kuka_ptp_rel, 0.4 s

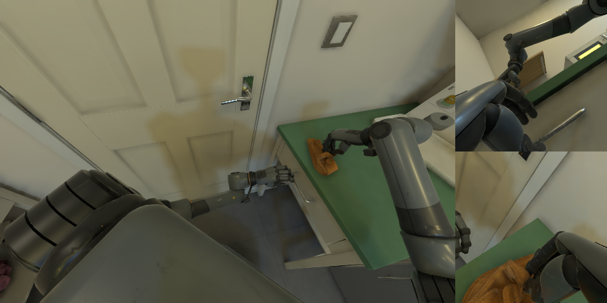R joints 40 29 -23 91 58 -80 -21, 641 -110 870, 0 0 -100, 53 84 0, 0, tips 16 42 121, 24 55 125, 6 53 124, -13 49 121. L joints 4 18 -38 73 -19 44 36, 518 -19 739, 48 -77 -42, -23 35 -91, 37, tips 17 -20 123, 26 -73 124, 6 -73 124, -15 -73 121. Torso joints 589. Base. Camera 116 39 1338, 54 32 -78, 52 -86 0

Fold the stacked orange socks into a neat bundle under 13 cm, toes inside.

R: PTP_REL {A1 -0.23, A2 -0.41, A3 -0.50, A4 -0.95, A5 -0.36, A6 0.98, A7 -0.56}
R: GRIP(0.2)
L: GRIP(36.7)
